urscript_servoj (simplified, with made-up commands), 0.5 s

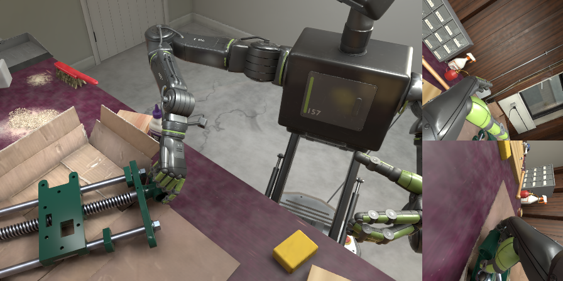R joints 109 91 -113 133 57 -51 -17, 419 -354 49, 43 -46 -78, 57 81 -16, 46, tips 16 5 124, 15 89 125, 6 43 73, -10 40 64, -22 40 58. L joints 44 13 -2 122 54 -68 95, 499 78 351, 16 -97 16, -99 -14 8, 96, tips 15 12 123, 21 -106 124, 4 -106 125, -13 -107 122, -28 -104 102. Torso joints 299. Camera 903 20 760, -67 -31 -68, -42 91 0
right: servoj([1.8955, 1.5834, -1.9788, 2.3252, 1.0011, -0.8914, -0.2927])
right: rq_move(133)
right: set_thumb([0.016, 0.005, 0.124])
right: set_index([0.015, 0.089, 0.125])
right: set_middle([0.006, 0.043, 0.073])
right: set_ring([-0.010, 0.040, 0.064])
right: set_little([-0.022, 0.040, 0.058])
left: servoj([0.7616, 0.2319, -0.0332, 2.1285, 0.9455, -1.1879, 1.6524])
left: rq_move(0)
left: set_thumb([0.015, 0.012, 0.123])
left: set_index([0.021, -0.106, 0.124])
left: set_middle([0.004, -0.106, 0.125])
left: set_ring([-0.013, -0.107, 0.122])
left: set_little([-0.028, -0.104, 0.102])
set_torso([0.299])

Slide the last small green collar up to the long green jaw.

right: servoj([1.9486, 1.5422, -1.8903, 2.2926, 1.1465, -0.9788, -0.3190])
right: rq_move(136)
right: set_index([0.015, 0.088, 0.126])
right: set_middle([0.006, 0.043, 0.074])
right: set_ring([-0.010, 0.040, 0.066])
right: set_little([-0.021, 0.039, 0.059])
left: servoj([0.7616, 0.2322, -0.0326, 2.1281, 0.9464, -1.1880, 1.6520])
